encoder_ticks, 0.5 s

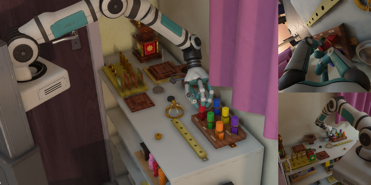R joints 24 69 65 132 -68 -156, 550 -410 87, -45 -55 -71, 88 -43 -22, 21, tips 0 -18 147, -22 7 87, -9 -14 111, -12 17 149, -39 -13 146. Torso joints 766. Base. Camera -594 -1286 1115, 57 61 -55, 69 -72 -8
2325,2836,2791,3556,1270,273,21,0,-18,147,-22,7,87,-9,-14,111,-12,17,149,-39,-13,146,766,0,0,2048

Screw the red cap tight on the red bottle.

2325,2838,2791,3555,1270,274,33,0,-28,146,-20,7,93,-12,-16,105,-15,21,148,-39,-13,146,766,0,0,2048
